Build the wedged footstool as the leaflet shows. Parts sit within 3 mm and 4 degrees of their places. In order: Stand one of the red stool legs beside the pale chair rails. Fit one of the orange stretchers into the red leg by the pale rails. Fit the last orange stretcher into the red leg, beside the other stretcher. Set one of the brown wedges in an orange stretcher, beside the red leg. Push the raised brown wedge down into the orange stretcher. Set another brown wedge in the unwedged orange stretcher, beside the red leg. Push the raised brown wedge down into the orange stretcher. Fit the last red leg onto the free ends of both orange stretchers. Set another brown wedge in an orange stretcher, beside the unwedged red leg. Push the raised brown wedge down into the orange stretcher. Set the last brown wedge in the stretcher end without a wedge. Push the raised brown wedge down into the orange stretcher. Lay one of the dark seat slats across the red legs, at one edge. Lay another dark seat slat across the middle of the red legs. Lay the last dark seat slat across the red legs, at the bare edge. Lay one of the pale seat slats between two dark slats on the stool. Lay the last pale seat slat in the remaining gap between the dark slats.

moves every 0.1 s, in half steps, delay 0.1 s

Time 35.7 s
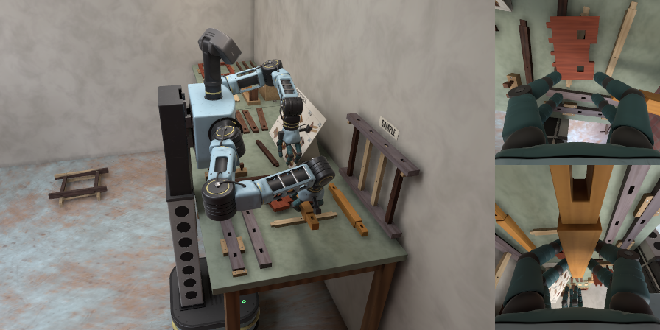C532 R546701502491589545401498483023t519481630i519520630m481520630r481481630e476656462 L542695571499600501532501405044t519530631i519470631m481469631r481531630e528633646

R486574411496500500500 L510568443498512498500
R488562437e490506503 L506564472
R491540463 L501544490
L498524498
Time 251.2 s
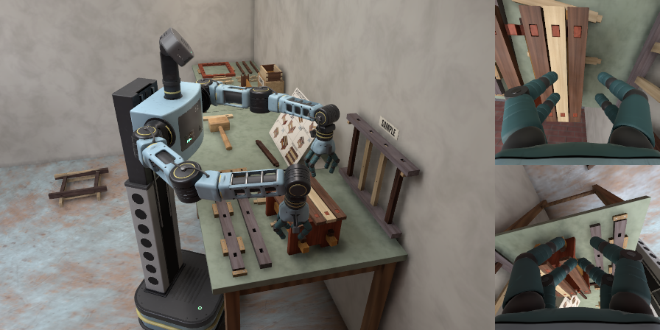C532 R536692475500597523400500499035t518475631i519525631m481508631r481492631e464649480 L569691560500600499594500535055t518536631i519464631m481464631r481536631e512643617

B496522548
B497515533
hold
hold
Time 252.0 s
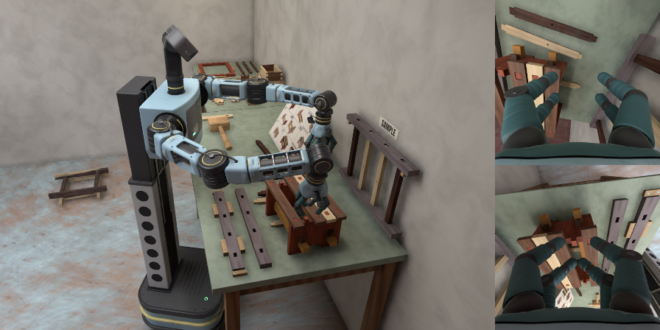C532 R550691498497597522401500487035t518475631i519525631m481508631r481492631e475649491 L573691587500600499589501546055t518536631i519465631m481464631r481536631e510643632

hold
hold
hold
hold
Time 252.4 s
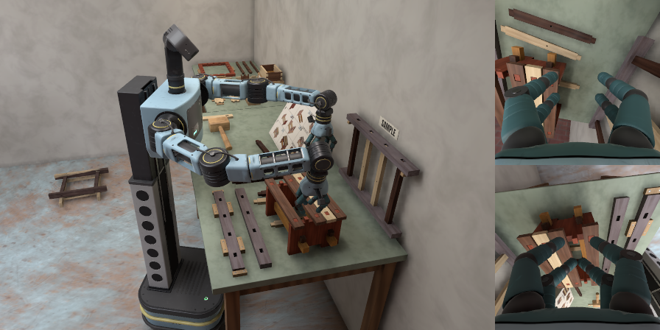C532 R550691498497598522401500487035t518475631i519525631m481508631r481492631e475649492 L573691587500600499589501546055t518536631i519465631m481464631r481536631e510643632

hold
hold
hold
hold
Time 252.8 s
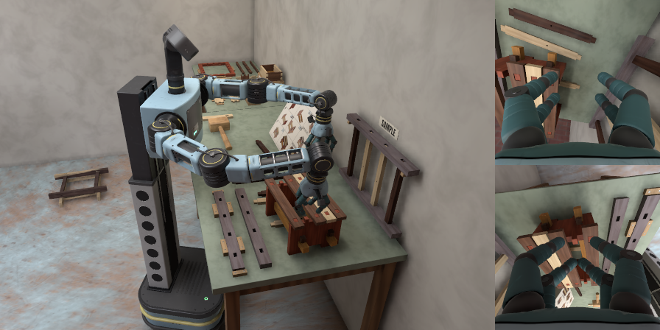C532 R550691498497598522401500487035t518475631i519525631m481508631r481492631e475649492 L573691587500600499589501546055t518536631i519465631m481464631r481536631e510643632

L486502523500496500500t500499499i500502500m500502499r500498500
L473506548500492500500t500493499i500510499m500510498r500490499
L454512585500486500500t500498500i500502500m500502500r500497500
L438516617500480500500t500493500i500511499m500511499r500489499
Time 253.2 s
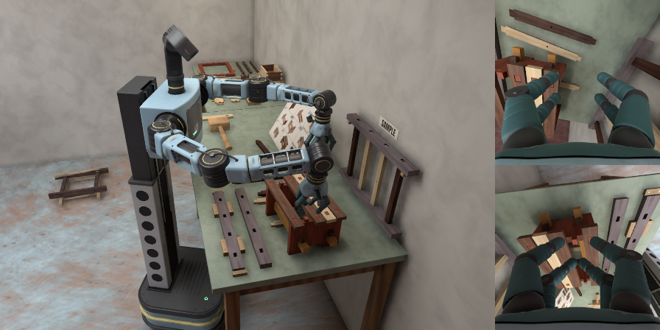C532 R550691498497597522401500487035t518475631i519525631m481508631r481492631e475649492 L571692590500600499588500548047t518533630i519469630m481469630r481532630e513645645

L424520640500476500500t500501501i500497501m500497501r500502501
L416522650500474502500
L413522654500474502500
L413524654500472502500t500502500m500497500r500503500
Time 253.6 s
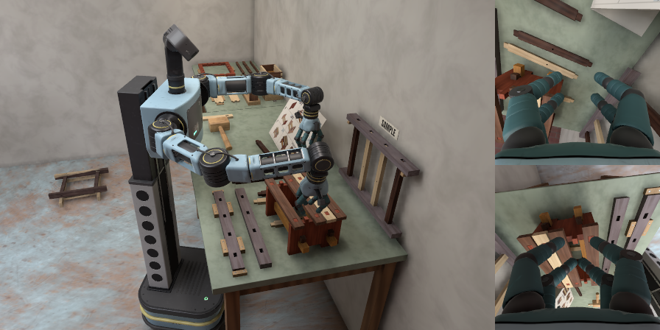C532 R550691498497598522401500487035t518475631i519525631m481508631r481492631e475649492 L559695613501600499580500560048t518533631i519468631m481468631r481532631e512649675

L411524655500472502500
L411524655500472504500
L408524653500472504500
L406524651502472504500
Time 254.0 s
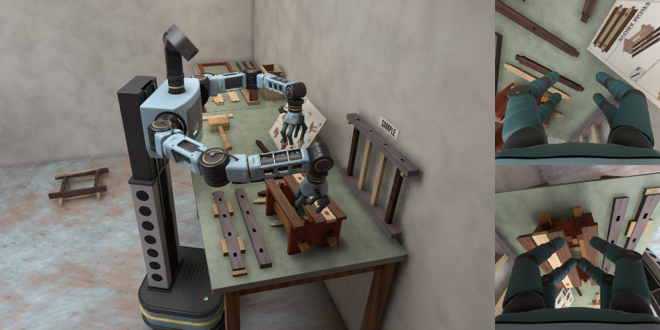C532 R550691498497598522401500487035t518475631i519525631m481508631r481492631e475649492 L548699634502600498572500569050t518534631i519467631m481466631r481533631e500652700

L406524649502472502500
L404524649502472502500
L402522647502474502500
L400522645500474502500
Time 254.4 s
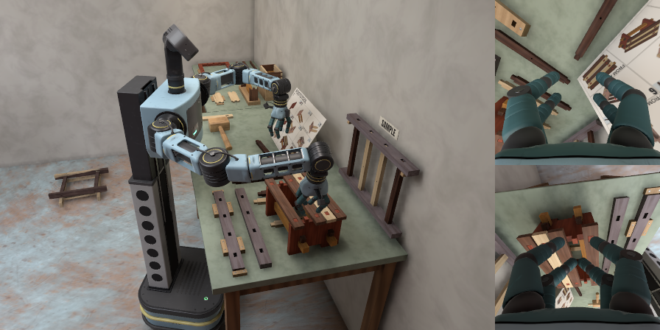C532 R550691498497598522401500487035t518475631i519525631m481508631r481492631e475649492 L534703657502600499561500579050t518534631i519467631m481466631r481533631e479651717

L400522645500474502500
L398522644500472502500
L396522642502472502500e329476524
L394522640502474502500e328476506
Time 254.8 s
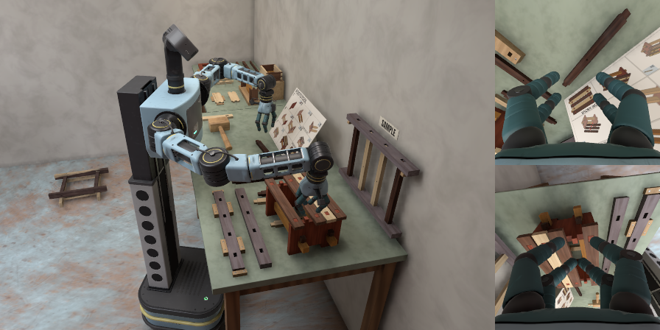C532 R550691498497598522401500487035t518475631i519525631m481508631r481492631e475649492 L519706679501600498549501587050t518534631i519467631m481466631r481533631e452647725

L391522638502474502500
L389522636502474502500
L387522634502474502500
L385522634502474502500e364476451
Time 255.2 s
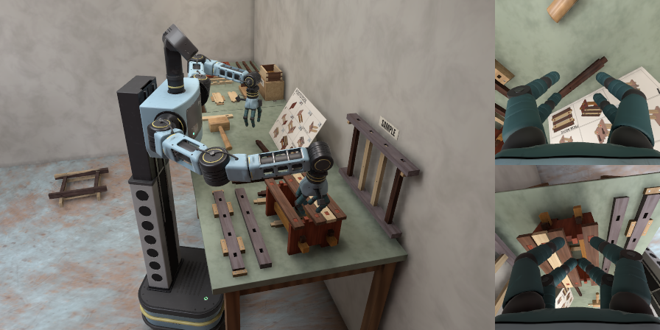C532 R550691498497598522401500487035t518475631i519525631m481508631r481492631e475649492 L503710700501600499536501593050t518534631i519467631m481466631r481533631e427643723

L385522632502474502500e378480446
L383522633502474502500e396488445
L381522631502474502500e412490446
L381522631502474500500e426494449
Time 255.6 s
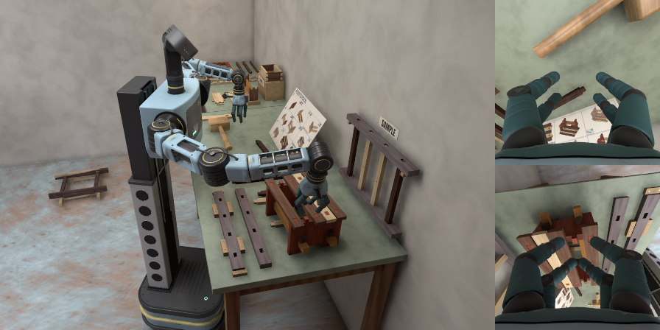C532 R550691498497598522401500487035t518475631i519525631m481508631r481492631e476649492 L485714721501600499523501597050t518534631i519467631m481466631r481533631e409641714

L379522629500474500500e443490456
L379522627500476500500e472444466
L376520625502476502500e503418480
L375520627504476502500e513426489
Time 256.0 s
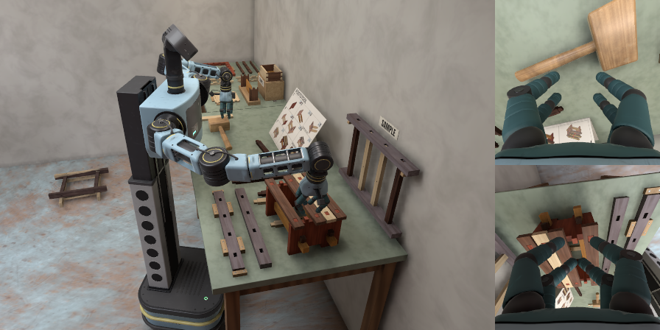C532 R549691499497598522401500487035t518475631i519525631m481508631r481492631e476649492 L467717740501600498510502599050t518534631i519467631m481466631r481533631e402635708

L375518627504474502500e520448499
L374518625504474502500e527466508
L372518625504474502500e523494516
L372518625504476502500
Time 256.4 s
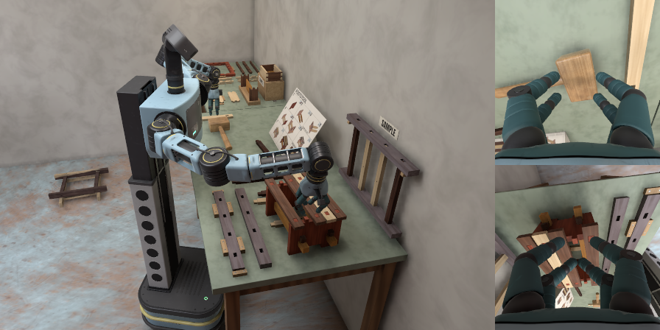C532 R550691498497598522401500487035t518475631i519525631m481508631r481492631e476649492 L448721759501600499497501600050t518534631i519467631m481466631r481533631e406629709

L374520621502476500500
L380528615502478500500
L400548595502480502500
L423568572502486502500
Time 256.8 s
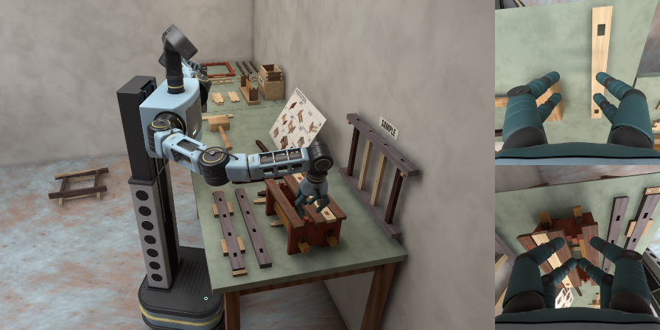C532 R550691499497598522401500487035t518475631i519525631m481508631r481492631e476649492 L429724778501600499484501599050t518534631i519467631m481466631r481533631e409638714

L453576545
L476570524502496502500
L491548511
L498526502
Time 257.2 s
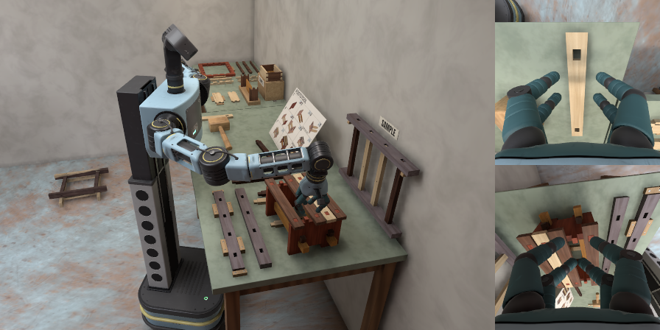C532 R550691499497598522401500487035t518475631i519525631m481508631r481492631e476649492 L422735786501600499479501598050t518534631i519467631m481466631r481533631e413648717

hold
hold
hold
hold
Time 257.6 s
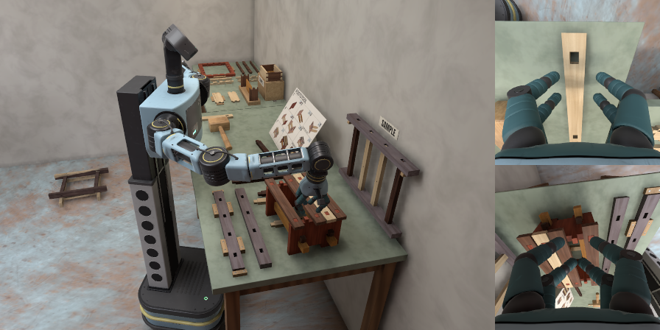C532 R550691499497598522401500487035t518475631i519525631m481508631r481492631e476649492 L422738786500600500479500598050t518534631i519467631m481466631r481533631e413649718

hold
hold
L498498496
L498500494
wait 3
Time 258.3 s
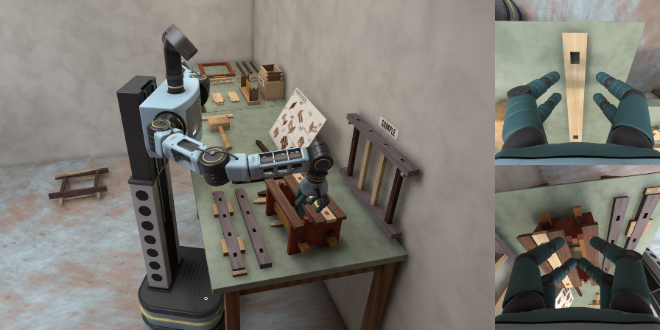C532 R550691499497598522401500487035t518475631i519525631m481508631r481492631e476649492 L422738785500600500479500598050t518534631i519467631m481466631r481533631e413649717

hold
L500514498
L502530498
L502542498
L502544498502498500500
